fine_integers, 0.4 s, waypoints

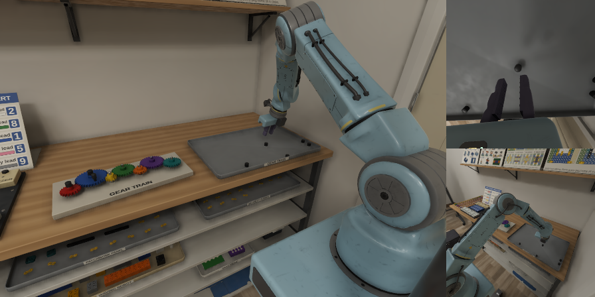R 647 -201 74, 30 2 -95, 8 -100 0, 24. Camera -67 413 455, 79 -42 -45, -47 -88 1
64669,-20131,7354,-30921,-1270,-4750,2406

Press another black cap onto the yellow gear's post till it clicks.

64719,-20684,5137,-30927,-1137,-4733,2406
